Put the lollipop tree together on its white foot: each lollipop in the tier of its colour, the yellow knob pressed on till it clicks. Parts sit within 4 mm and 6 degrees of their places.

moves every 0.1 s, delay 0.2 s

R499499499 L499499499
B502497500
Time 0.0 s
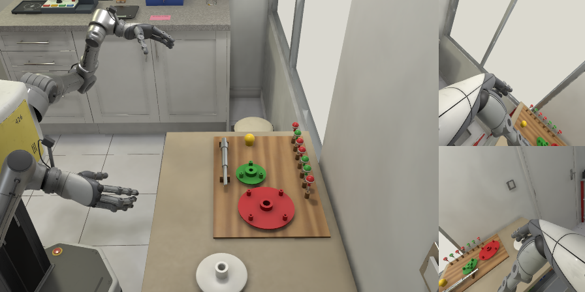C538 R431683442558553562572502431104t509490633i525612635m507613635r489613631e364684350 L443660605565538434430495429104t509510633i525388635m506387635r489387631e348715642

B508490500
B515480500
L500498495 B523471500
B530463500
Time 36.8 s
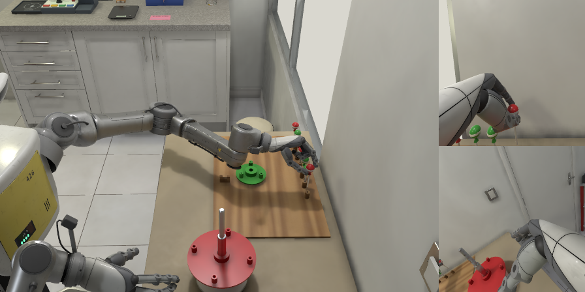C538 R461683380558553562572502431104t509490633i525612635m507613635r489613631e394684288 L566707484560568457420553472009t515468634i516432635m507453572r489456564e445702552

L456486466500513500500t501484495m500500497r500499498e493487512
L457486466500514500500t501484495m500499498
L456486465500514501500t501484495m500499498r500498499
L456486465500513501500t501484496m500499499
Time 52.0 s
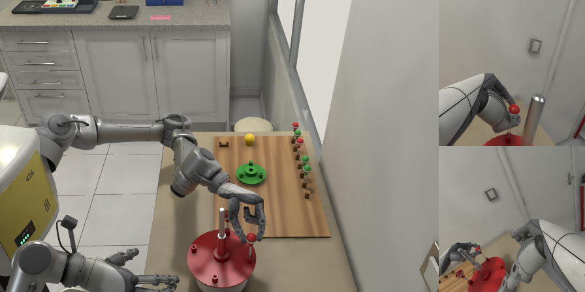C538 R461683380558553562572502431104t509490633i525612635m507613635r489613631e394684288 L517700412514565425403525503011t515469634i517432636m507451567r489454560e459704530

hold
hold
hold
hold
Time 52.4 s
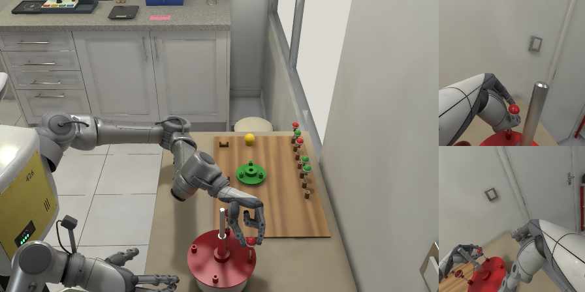C538 R461683380558553562572502431104t509490633i525612635m507613635r489613631e394684288 L517702411514565425403525503011t515469634i517432636m507451567r489454560e459706530

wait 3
L499499500t501492498i501508498
Lt500501500i500501500
Li500499500
hold
Lt500500499i500499500
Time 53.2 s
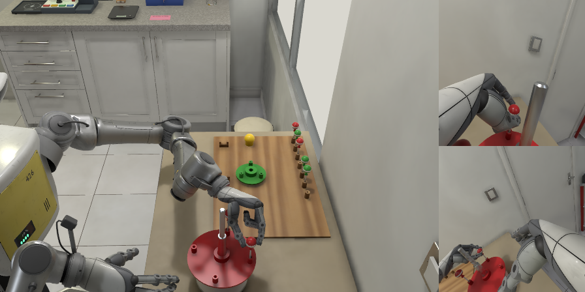C538 R461683380558553562572502431104t509490633i525612635m507613635r489613631e394684288 L517702411514565425403525503013t515471634i517430636m507451567r489454560e459706530

Lt500501500
Lt499505500i500495500m500500501r500500501
Lt499506500i500492499m500501506r500502505
Lt499504500i499494499r500503507
Lm500500506r500502507
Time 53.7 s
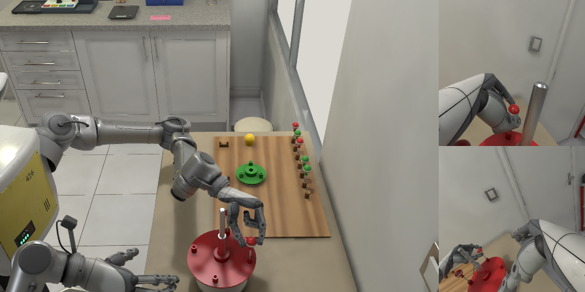C538 R461683380558553562572502431104t509490633i525612635m507613635r489613631e394684288 L517702411514565425403525503018t515473634i517427636m507451568r489454561e459706530

Lm500500506r500501506
Lm500501506
L498494504
L497486510r500500501
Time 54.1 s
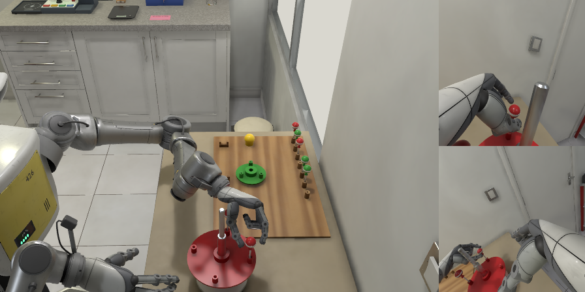C538 R461683380558553562572502431104t509490633i525612635m507613635r489613631e394684288 L517702411514565425403525503023t514476634i516422635m507453577r489457570e459706530

L496476518
L495469525e497473521
L499472534501498499500e492473527
L506484543503494498500e487480529
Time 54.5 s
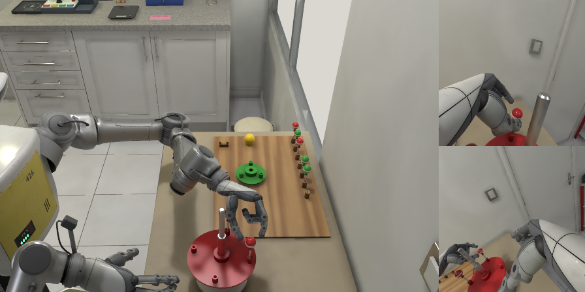C538 R461683380558553562572502431104t509490633i525612635m507613635r489613631e394684288 L516695416514565425403525503022t514476634i516422635m507453579r489457571e458699536

L512495549505491497500e483487530
L516503551506489497500e482492527
L517506551506489497500e482495524
L517507550506489496500e482496522
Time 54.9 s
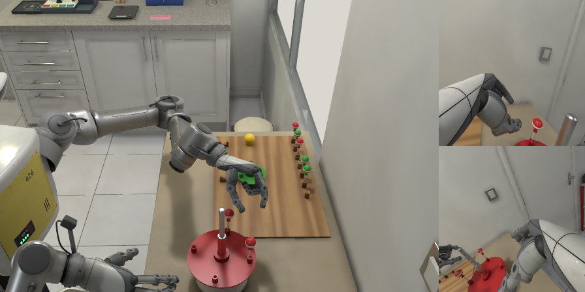C538 R461683380558553562572502431104t509490633i525612635m507613635r489613631e394684288 L520690435523568431404528495022t514476634i516422635m507453579r489457571e451692549

L517507550506489496500e483496519
L517506550506489496500e483496518
L517506550506488496500e484496516
L517507549506488496500e485498514
